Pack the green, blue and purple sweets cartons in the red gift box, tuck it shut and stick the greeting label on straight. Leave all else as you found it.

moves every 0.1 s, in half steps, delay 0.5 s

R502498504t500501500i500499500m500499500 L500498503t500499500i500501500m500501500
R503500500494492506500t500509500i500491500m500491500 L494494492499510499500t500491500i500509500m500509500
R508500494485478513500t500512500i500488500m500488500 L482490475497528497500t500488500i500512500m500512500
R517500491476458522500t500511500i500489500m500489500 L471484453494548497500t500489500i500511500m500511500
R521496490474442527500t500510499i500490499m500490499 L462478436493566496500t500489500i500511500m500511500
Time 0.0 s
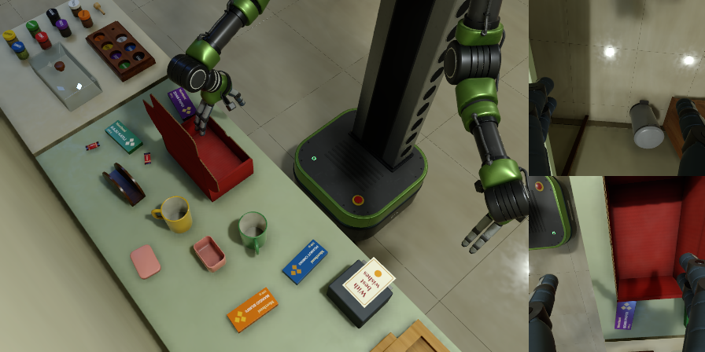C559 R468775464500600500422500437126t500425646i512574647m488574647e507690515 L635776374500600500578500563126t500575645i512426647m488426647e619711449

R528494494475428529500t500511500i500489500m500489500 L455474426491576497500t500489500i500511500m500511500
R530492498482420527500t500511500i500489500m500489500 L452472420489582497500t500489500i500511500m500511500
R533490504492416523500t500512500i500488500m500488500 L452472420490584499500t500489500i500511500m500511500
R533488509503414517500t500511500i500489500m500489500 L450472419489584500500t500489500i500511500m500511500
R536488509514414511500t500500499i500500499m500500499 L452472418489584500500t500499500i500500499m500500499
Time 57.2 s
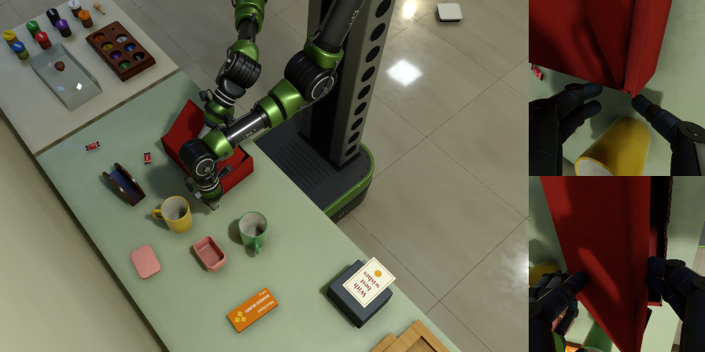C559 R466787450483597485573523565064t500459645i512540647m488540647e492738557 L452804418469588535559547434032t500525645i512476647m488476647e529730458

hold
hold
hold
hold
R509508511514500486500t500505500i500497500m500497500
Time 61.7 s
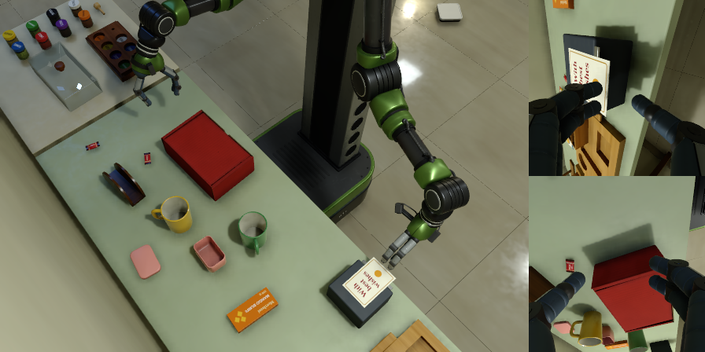C559 R422781488515597481588495547069t500456646i512543647m488543647e491739566 L579798363443567453551574543032t500525645i512476647m488476647e570736461

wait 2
Rt500504500i500496500m500496500 L486502492t500496500i500504500m500504500
Rt500512500i500488500m500488500 L474506481t500495500i500505500m500505500
L465506472m500505500
Rt500512500i500488500m500488500 L467504474t500495500i500505500m500505500
Rt500513500i500488500m500488500 L474502481t500495500i500505500m500505500
Rt500513500i500488500m500487500 L483500489i500505500m500505500
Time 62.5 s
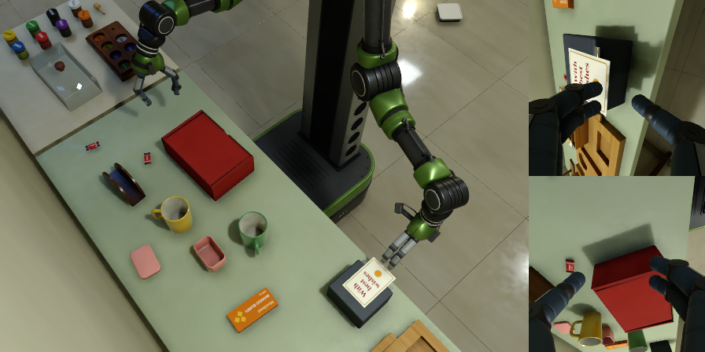C559 R423781489515597481588495547068t500457646i512542647m488542647e491739566 L579798363443567453551574543031t500524645i512477647m488476647e570736461

Rt500513500i500488500m500487500 Lt500495500i500505500m500505500
Rt500505500i500491500 Lt500495500i500505500m500505500
Rt500505498i500496499m500496499 Lt500495500i500505500m500505500
Rt500504500i500497500m500496500 Lt500495500i500505500m500506500
Rt500503499i500498499m500498499 Lt500495500i500501500m500501500
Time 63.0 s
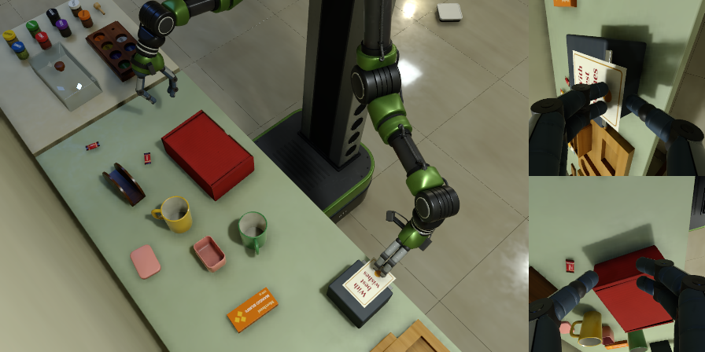C559 R423781489515597481588495547032t500475646i512525647m488525647e491739566 L573799358443567453552574543015t500517645i512484647m488484647e569736458

Rt500505499i500496499m500496499
Rt500501500i500499500m500499500 Lt500498499i500503499m500504498
Rt500503499i500498499m500497499 L497498500t500497498i500506498m500507498
Rt500499501i500499501m500499501 L497490500t500495497i500508497m500508497
Rt500501500i500499500m500499500 L499478501i500507498
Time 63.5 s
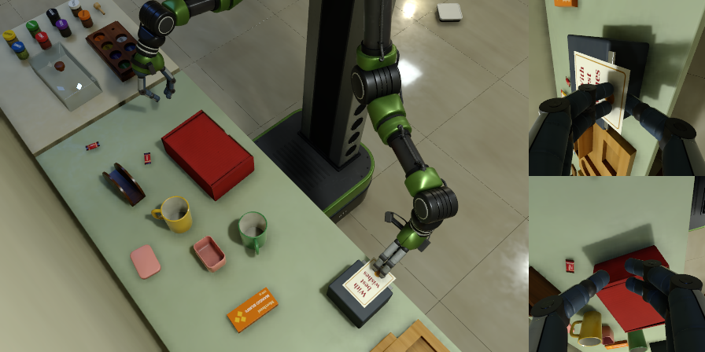C559 R423781489515597481588495547014t500484645i512516647m488515647e491739567 L572799358443567453551574543007t500512646i512488647m488488648e569736458

Rt500504498i500497499m500497499 L496458499m500506498
Rt500499500i500499500m500500501 L493436496499500501500
Rm500501501 L490412493497500503500t500496498i500504498m500504498
Rt500497502 L487396493t500495498i500504498m500504498
Rt500499501 L480388495496500504500t500495498i500504498m500504498
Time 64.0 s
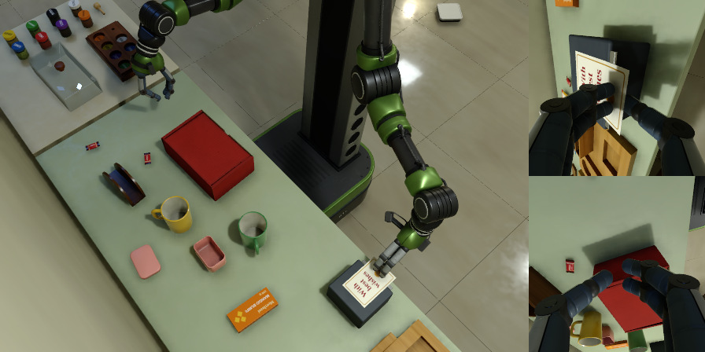C559 R423781489515597481588495547010t500486645i512514646m488513646e491739566 L572798357443567452551574543001t500509644i512491646m488491646e569736458

L468394502m500504499
L443418525497498503500
L418446551497498503500
L398472571
L391484581497498503500
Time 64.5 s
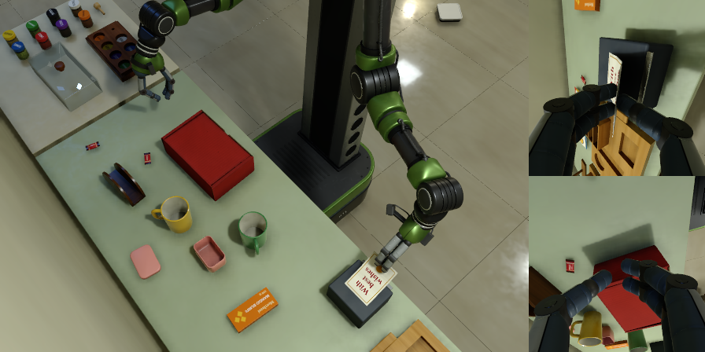C559 R423781489515597481588495547010t500486645i512513646m488513647e491739567 L570781356442566452550575542000t500507644i512493646m488493645e569736458

L389490584
L390492583499498504500
L391494584
L391494584499498504500
L394494587
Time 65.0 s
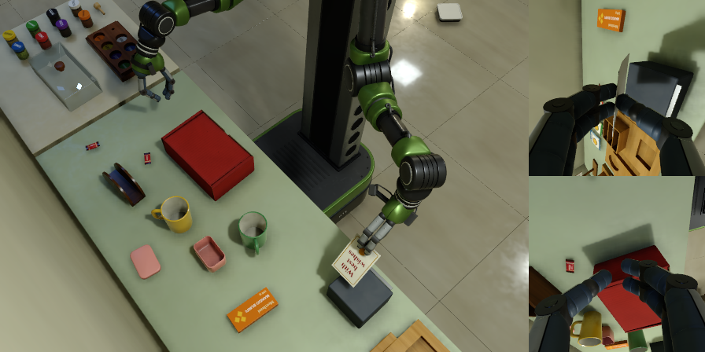C559 R422781489515597481588495547010t500486645i512513646m488513647e491739566 L554770365442564450549577542000t500507644i512493646m488493646e564738469

L394494587497498503500
L397496590
L399498591i500504498
L403500593499500504500
L404500594497500506500
